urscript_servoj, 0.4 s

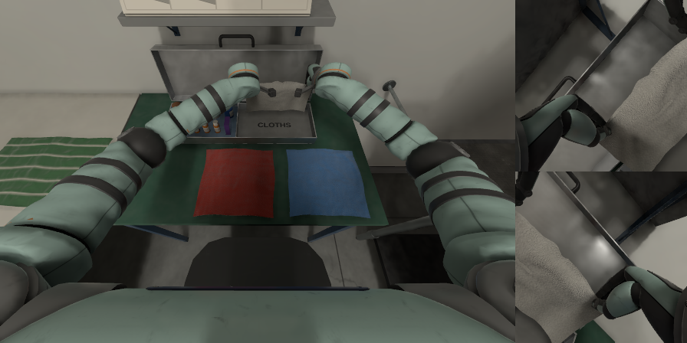R joints 60 40 -44 83 35 -66 73, 698 -179 138, 40 0 -92, 92 0 40, 0, tips 12 37 102, 14 48 104, 4 48 104. L joints 70 19 -49 69 28 -75 83, 698 22 137, 39 1 -92, -92 0 -39, 0, tips 14 -37 103, 14 -47 105, 3 -46 104. Torso joints 237. Base. Head 0 54. Camera 134 -1 542, 47 0 -89, 0 -100 0
servoj([1.0484, 0.7002, -0.7636, 1.4456, 0.6077, -1.1597, 1.2783]) # right
rq_move(255) # right
set_thumb([0.012, 0.037, 0.102]) # right
set_index([0.014, 0.048, 0.104]) # right
set_middle([0.004, 0.048, 0.104]) # right
servoj([1.2217, 0.3275, -0.8527, 1.2028, 0.4846, -1.3169, 1.4530]) # left
rq_move(255) # left
set_thumb([0.014, -0.037, 0.103]) # left
set_index([0.014, -0.047, 0.105]) # left
set_middle([0.003, -0.046, 0.104]) # left
set_torso([0.237])
set_base([0.000, 0.000, 0.0000])
set_head([0.0012, 0.9500])

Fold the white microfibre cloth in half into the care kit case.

servoj([1.0536, 0.6885, -0.7670, 1.4204, 0.6203, -1.1504, 1.2694]) # right
set_thumb([0.016, 0.056, 0.093]) # right
set_index([0.016, 0.033, 0.098]) # right
set_middle([0.004, 0.042, 0.101]) # right
servoj([1.2271, 0.3306, -0.8640, 1.1805, 0.5015, -1.2994, 1.4451]) # left
set_thumb([0.016, -0.057, 0.092]) # left
set_index([0.017, -0.031, 0.097]) # left
set_middle([0.004, -0.040, 0.101]) # left
set_torso([0.235])
set_base([0.000, 0.000, -0.0001])
